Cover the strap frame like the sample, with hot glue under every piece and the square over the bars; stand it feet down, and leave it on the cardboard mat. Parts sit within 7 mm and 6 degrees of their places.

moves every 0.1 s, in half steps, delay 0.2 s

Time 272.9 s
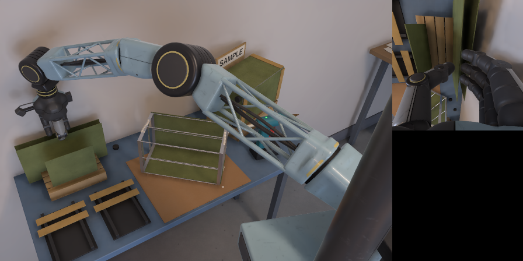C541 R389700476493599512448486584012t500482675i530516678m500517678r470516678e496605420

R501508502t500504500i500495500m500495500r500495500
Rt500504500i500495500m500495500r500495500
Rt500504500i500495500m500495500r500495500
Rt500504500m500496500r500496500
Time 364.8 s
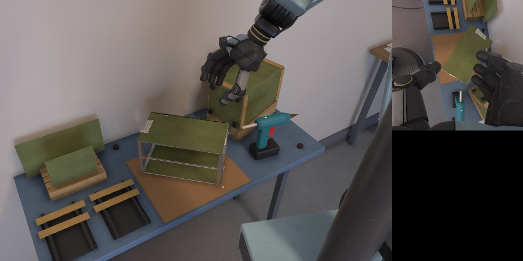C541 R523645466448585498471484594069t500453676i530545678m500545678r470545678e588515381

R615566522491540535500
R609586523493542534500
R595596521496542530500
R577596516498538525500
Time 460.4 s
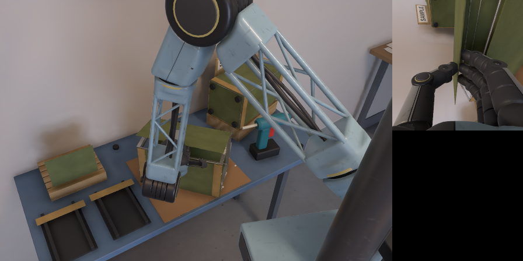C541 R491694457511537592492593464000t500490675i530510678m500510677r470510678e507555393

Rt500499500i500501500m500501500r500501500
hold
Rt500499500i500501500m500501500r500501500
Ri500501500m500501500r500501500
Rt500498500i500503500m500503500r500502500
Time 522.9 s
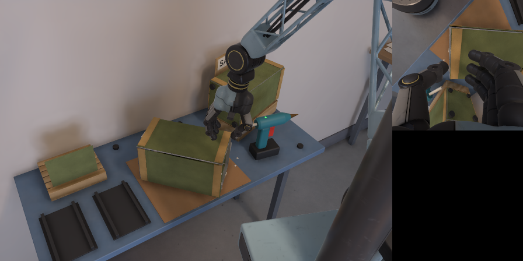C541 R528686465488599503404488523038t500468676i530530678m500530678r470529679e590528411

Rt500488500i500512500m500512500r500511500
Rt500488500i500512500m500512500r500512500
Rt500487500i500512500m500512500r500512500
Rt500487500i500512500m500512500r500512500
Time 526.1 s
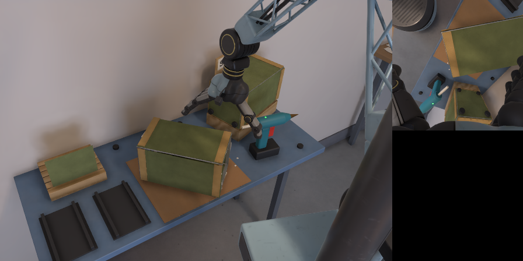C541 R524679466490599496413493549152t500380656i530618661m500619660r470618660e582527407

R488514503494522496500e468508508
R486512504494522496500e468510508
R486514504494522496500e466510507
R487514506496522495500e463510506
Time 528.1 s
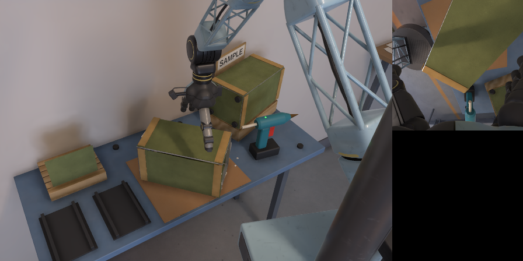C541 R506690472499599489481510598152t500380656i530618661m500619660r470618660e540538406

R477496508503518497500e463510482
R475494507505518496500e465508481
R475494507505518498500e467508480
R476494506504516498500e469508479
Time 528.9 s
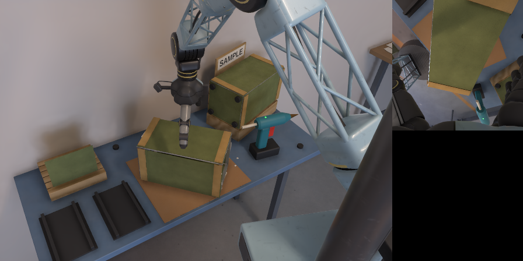C541 R496688476500600494507506600152t500380656i530618661m500619660r470618660e527542399

R480492505504512498500e478506481
R480490505504510498500e479506483
R484490503503508501500e482504484
R485492500503508501500
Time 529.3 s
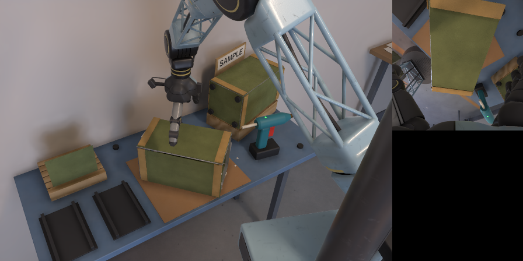C541 R491686476500600497517503598152t500380656i530618661m500619660r470618660e522543395

R487494501503506501500
R487494501502504499500
R490492502502504499500e488504488
R492494501503504501500e488504488
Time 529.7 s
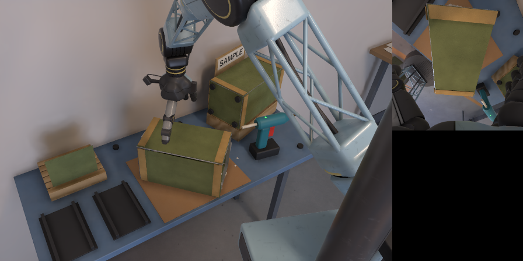C541 R487684477500600499523501597152t500380656i530618661m500619660r470618660e518544391

R494498501
R498498501500502500500
hold
hold
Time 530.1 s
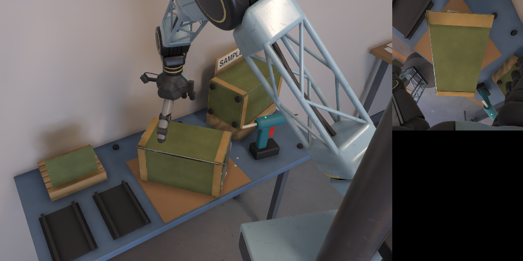C541 R486683477500600500525500597152t500380656i530618661m500619660r470618660e517545390

hold
hold
R480540505502500499500t500503503i500497502m500497502r500497502
R460580509t500505505i500494503m500494503r500494503
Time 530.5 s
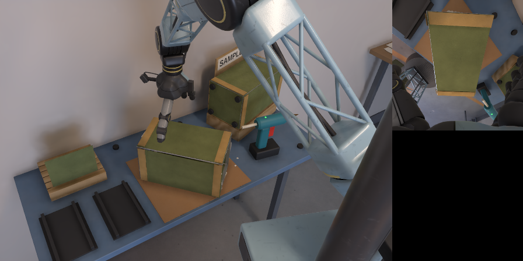C541 R485683477500600500526500597152t500380656i530618661m500619660r470618660e517545390

R459596512t500506505
R473582508t500506505i500495503m500495502r500495503
R490558502t500506505i500495504m500495503r500495504
R496538500i500495504m500495504r500495504
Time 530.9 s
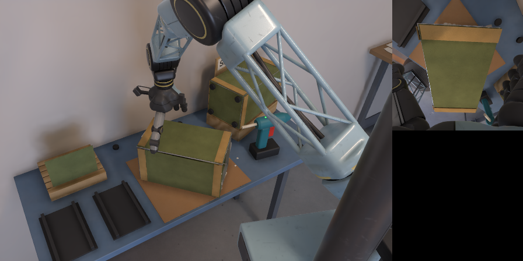C541 R478698479501600500526500597152t500385660i530612663m500613663r470613663e510554395

R500520500t500505504i500494504m500495504r500496503
Rt500505504i500494504m500495504r500494504
Rt500505504i500495504m500495504r500494504
Rt500505504i500496503m500495504r500494504
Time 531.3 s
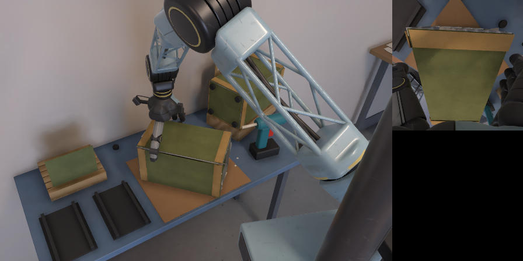C541 R478706479500600500526500597152t500391665i530605668m500607668r470607668e507559398

R500500500t500506504i500496503m500495503r500495503
Rt500507504i500495503m500494504r500496503
Rt500507504i500495503m500495503r500496502
Ri500495503m500496503r500496503
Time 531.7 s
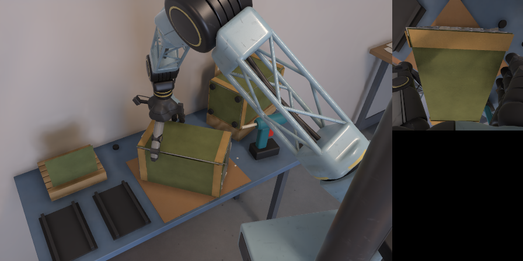C541 R478706479500600500526500597152t500397670i530600672m500601672r470600672e507559398

Ri500496503m500495503r500496503
Rt500502502i500496502m500495503
Rt500502502i500496503m500495503r500495503
Rt500504502i500495502m500495502r500494503
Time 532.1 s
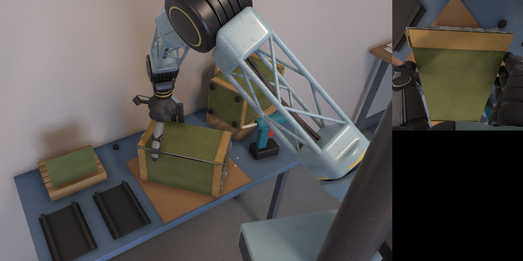C541 R478706479500600500526500597152t500401672i530595675m500595675r470596675e507559398

Rt500507503i500496502m500499500r500494502
Ri500499500m500501499r500499500
Rt500502501i500499501m500499501r500498501
Rt500510504i500493503m500492503r500493503
Rt500520507i500486505m500486505r500487505
Rt500528509i500483506m500483506r500483506
hold
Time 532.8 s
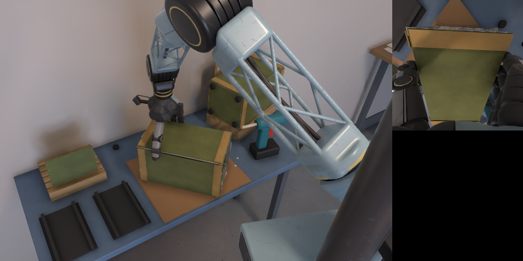C541 R478705479500600500526500597152t500406675i530591677m500591677r470592677e507559398

R504494498502500504500t500531509i500482506m500483506r500482506
R505484498502500510500
R506470499505500515500i500484505
R503458501505502522500e549452497
R495448504508502527500e563446502
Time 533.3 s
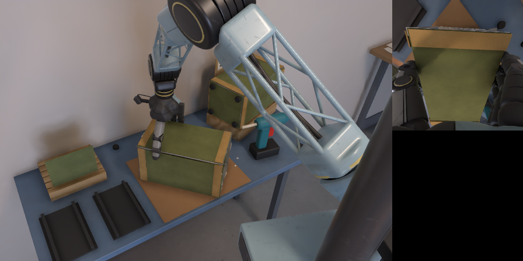C541 R478704479497600501526500597152t500406675i530590678m500590678r470590678e510557398

R489444505510500531500
R491444509509500533500
R490446507509502535500e588452520
R492450506509502535500e576460514
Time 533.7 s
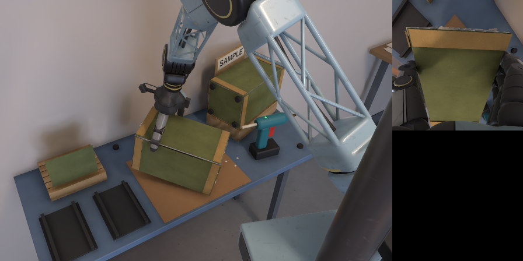C541 R476693480476597507526499597152t500406675i530590678m500590678r470590678e527543400

R495454504509502535500e569468511
R502462504509500533500e569474517
R507468501508500532500e572480524
R511472500508500532500e570484528
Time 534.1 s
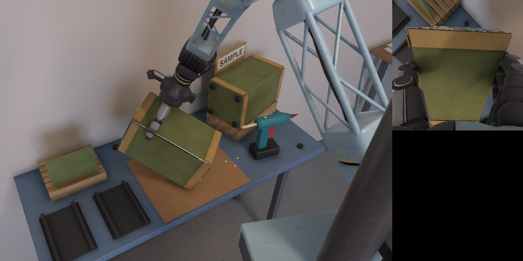C541 R474684481456589513527500596152t500406675i530590678m500590678r470590678e538537402

R514476498508502532500
R518482496508500532500
R524488494509500533500
R535494491510500537500
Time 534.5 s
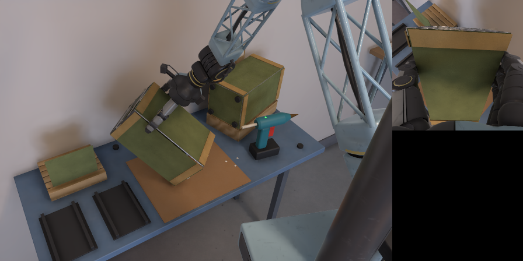C541 R476678482437576518528500596152t500406675i530590678m500590678r470590678e552533407

R547500488511500539500
R560506486511500539500
R567514483509500540500
R573524478509500540500
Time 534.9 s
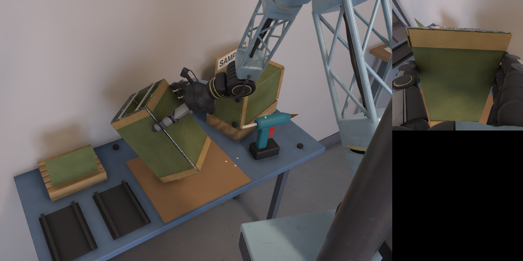C541 R484676479419553524528499596152t500406675i530590678m500590678r470590678e561537416

R577530476510500537500
R576534479509500535500
R570536479509500533500
R558536483507498530500e557596586
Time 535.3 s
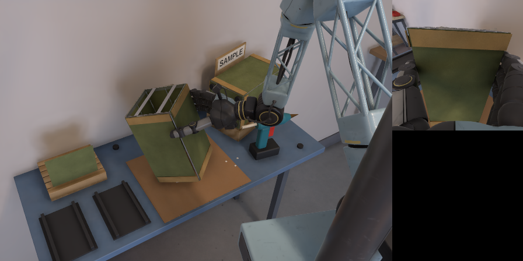C541 R500681475408528528529499596152t500406675i530590678m500590678r470590678e569551435

R545534484507498525500e554590572
R534528487505498522500
R524522489505500515500
R515516493502500510500
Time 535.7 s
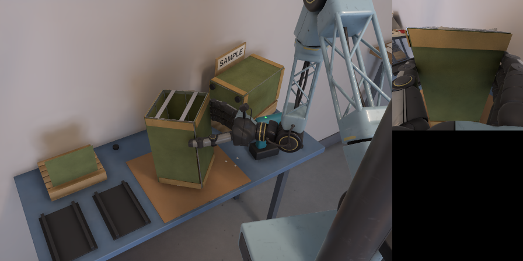C541 R511687472405509528529500596152t500406675i530590678m500590678r470590678e578565447

R507510497502498505500
R501504497502498504500
hold
R497500499
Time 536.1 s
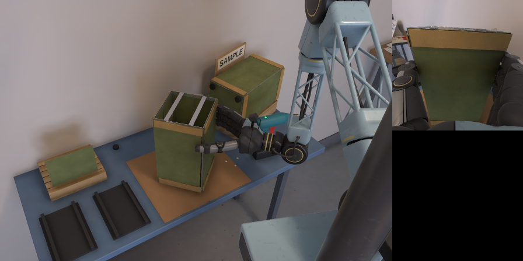C541 R516690471404500528528500596152t500406675i530590678m500590678r470590678e583574453

hold
Rt500522508i500489504m500489504r500488504
R500500500t500506502i500497501m500497501r500497501
R506500499t500499500i500501500m500501500r500501500
R525500493
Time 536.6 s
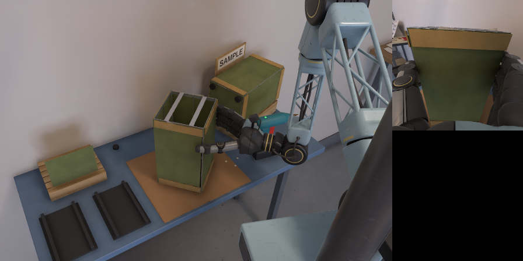C541 R516690471404500528528500596152t500405675i530590678m500590678r470591678e583574453

R546494486i500501500m500501500r500501500
R566476481t500500499
R570452479t500497498i500503498m500503498r500503498e537454475
R562422481t500494496i500506496m500506496r500506496e529424452
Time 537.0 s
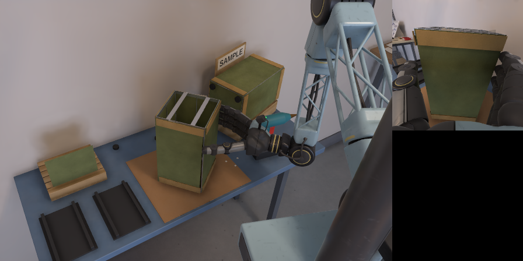C541 R525688468404500528528500596152t500405675i530592678m500592677r470592677e588572452

R544410487t500491495i500509494m500509494r500509494e521412440
R524440494t500492495i500510494m500510494r500509494
R506480499t500494496i500507496m500507496
R499500503
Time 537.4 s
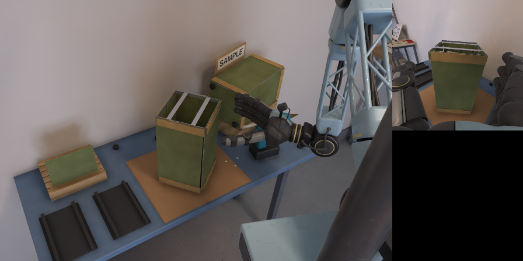C541 R535673465404500528528500596152t500397670i530600672m500600672r470600672e593557442

Ri500501499m500501499
R509498500502498499500t500504502i500496502m500497502r500499501
R538500511505490496500t500508505i500492504m500493504r500495503
R573504515507482492500t500511507i500490506m500490506r500492505
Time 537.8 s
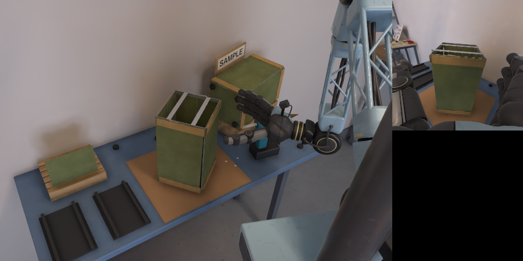C541 R535673465404500528528500596152t500395668i530603671m500603671r470603670e593557442

R602520507509486491500t500510506i500489506m500489506r500490507
R612540495509496491500t500510504i500491504m500489504r500490505e554534522
R611562483508508494500t500510502i500490502m500490502r500490503e561556534
R601578476509518496500i500490501m500490501r500489502e573576540
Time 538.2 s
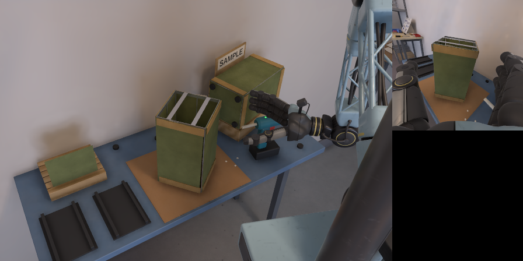C541 R555677467402505520519492598152t500406675i530591677m500591677r470593677e603560444

R589592484506530499500t500502500i500490500m500491500r500490500e581596543
R574600499503540501500t500497500i500490500m500490500r500490500e581608543
R555606519498550501500t500501500i500490500m500490500r500490500e574616537
R540606535495558502500t500505500i500489500m500490500r500489500e564618530
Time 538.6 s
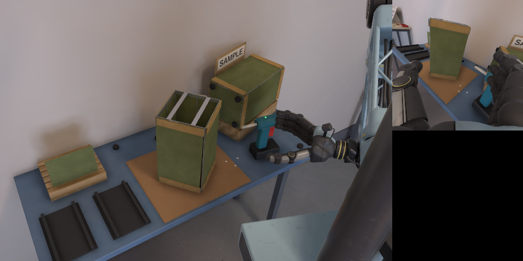C541 R573693464407505536535487593144t500412676i530579678m500579678r470581678e615573450

R523592547492564506500t500510500i500489500m500489500r500489500e552608523
R510574552490566507500t500511500i500489500m500489500r500489500
R499552547489566505500t500511500i500489500m500488500r500489500e551568501
R491532539486564504500t500511500i500488500m500488500r500488500e561550490
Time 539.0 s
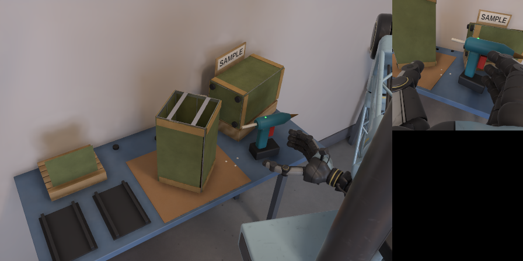C541 R581714473430504571571493570126t500418676i530566678m500567678r470568678e629599457

R491516528488552503500t500511499i500488500m500488500r500488500
R493506514493528503500t500511499i500488500m500489500r500488500
R495502504t500511499i500495500m500495500r500489500
Rt500512500i500495500m500495500r500495500
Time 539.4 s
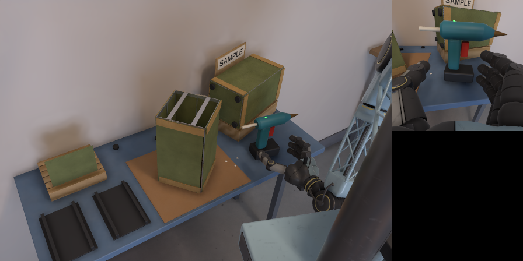C541 R581721481464508593593500536095t500432676i530550678m500551678r470552678e640612457

Rt500512500i500497500m500496500r500496500
Rt500512500
Rt500511500
Rt500501500i500498500m500498500r500498500
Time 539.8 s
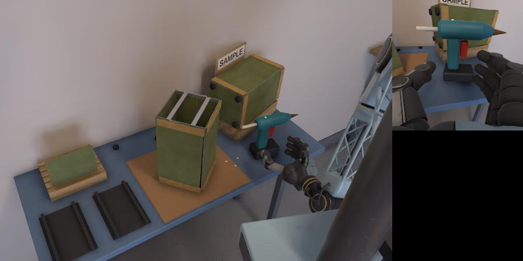C541 R581721481465509593594500535078t500445676i530546678m500546678r470546678e640612457

Rt500501500i500499500m500499500r500499500
R496500511t500502500e509498496
R484502538500502500500i500499500m500499500r500499500e527502488
R477506561500504500500t500501500i500500499m500501500r500501500e518504492
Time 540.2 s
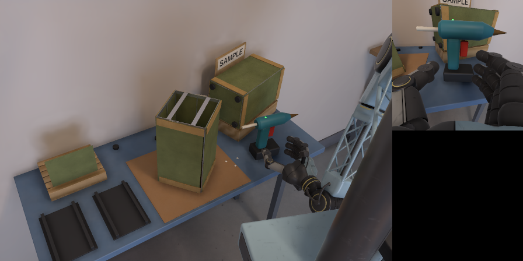C541 R580721481465509593594500535073t500449676i530545678m500545678r470545678e640612457

R476506568t500503500i500500499e496492502
R476506564499500498500t500502500i500501500m500501500r500501500
R481504550
R485502535
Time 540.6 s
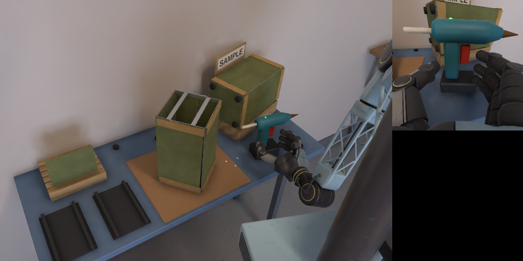C541 R575722496466508594594500534071t500451676i530545677m500545678r470545678e641612456

R492502521t500501500
R496500511
R500500504
hold
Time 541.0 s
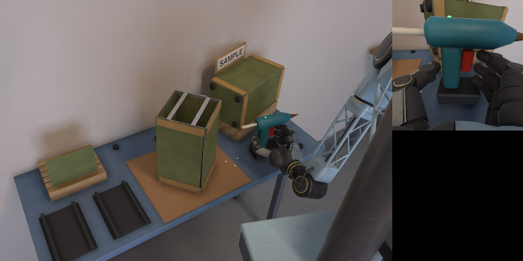C541 R573723501466509594594500534070t500452676i530546678m500545678r470545678e639611457

R500500500
Rt500503500i500497500m500497500r500497500
Rt500505500i500495500m500495500r500495500
Rt500505500i500495500r500495500
Rt500505500i500495500m500495500r500495500
Rt500500499i500495500m500495500r500495500
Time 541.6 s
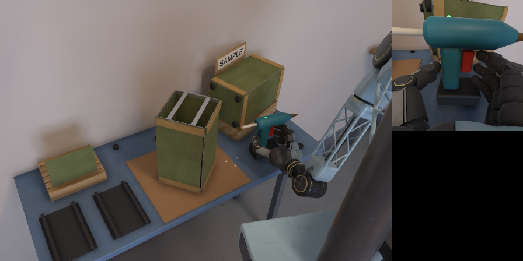C541 R573723501466509594594500534066t500454676i530544678m500543678r470543678e639611457

Rt500499500i500495500m500495500r500495500
Ri500499500m500499500r500495500
Ri500501500m500501500r500495500
Rm500501500r500495500
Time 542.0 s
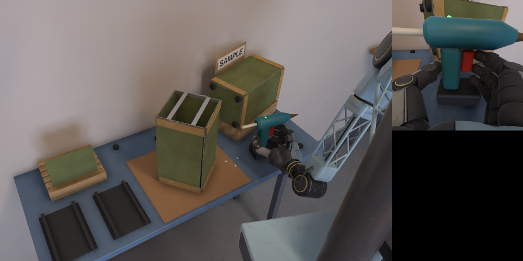C541 R573723501466509594594500534060t500455676i530538678m500538678r470537678e639611457

Rr500495500
Rr500495500
Rr500495500
Rr500495500
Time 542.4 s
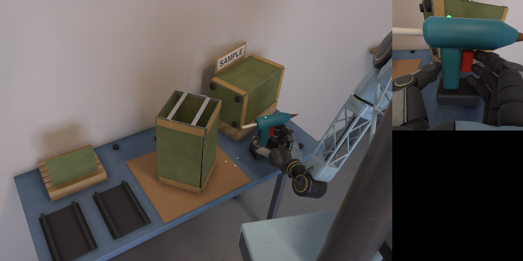C541 R573723501466509594594500534061t500455676i530539678m500539678r470531678e639611457

Rr500495500
Rr500495500
Rr500495500
Rr500495500
